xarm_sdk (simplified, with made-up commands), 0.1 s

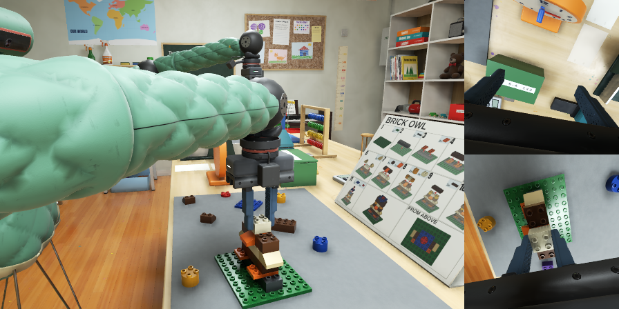R 627 -395 117, 0 0 -100, 100 8 0, 30. L 823 251 295, 0 0 -100, 0 100 0, 110. Camera 446 -894 358, 25 94 -22, 97 -26 -1
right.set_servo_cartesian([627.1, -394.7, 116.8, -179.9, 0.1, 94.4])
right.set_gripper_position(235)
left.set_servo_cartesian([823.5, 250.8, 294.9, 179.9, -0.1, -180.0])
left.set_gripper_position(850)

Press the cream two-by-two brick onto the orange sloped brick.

right.set_servo_cartesian([626.6, -395.1, 109.7, -179.9, 0.0, 94.5])
right.set_gripper_position(0)
left.set_servo_cartesian([823.6, 250.8, 294.7, 179.9, 0.0, -180.0])
